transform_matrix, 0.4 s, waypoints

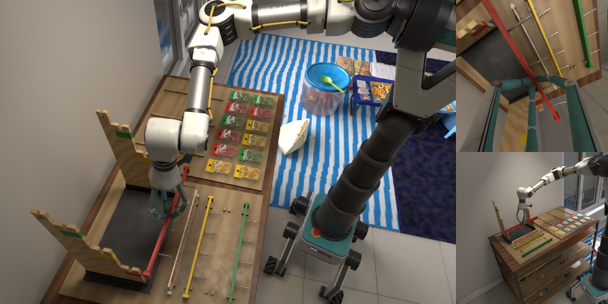R 553 -510 194, 17 2 -98, 68 72 13, 3, tips 0 -4 199, 12 8 199, -5 3 199. Base. Camera 862 -194 1020, -57 -25 -79, -45 89 4
matrix: -0.712 0.681 0.173 0.553 0.694 0.720 0.020 -0.510 -0.111 0.134 -0.985 0.194; gripper: 0.003; thumb: 0.000 -0.004 0.199; index: 0.012 0.008 0.199; middle: -0.005 0.003 0.199
base: 0.000 0.000 0.000

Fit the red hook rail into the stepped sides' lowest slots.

matrix: -0.712 0.681 0.175 0.571 0.692 0.722 0.004 -0.571 -0.123 0.124 -0.985 0.186; gripper: 0.000; thumb: 0.000 0.007 0.195; index: -0.001 -0.001 0.194; middle: 0.007 -0.004 0.193
